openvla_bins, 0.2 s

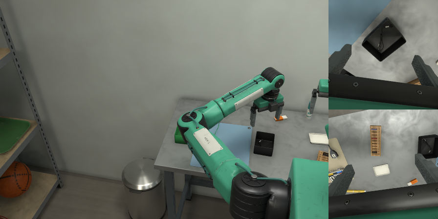R 592 8 1219, 6 79 61, -96 -11 24, 110. L 428 44 1445, 5 78 62, 94 -24 23, 110. Camera 1093, -6 -79 -61

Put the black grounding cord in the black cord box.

128 128 128 128 128 128 255 127 123 126 128 128 128 255
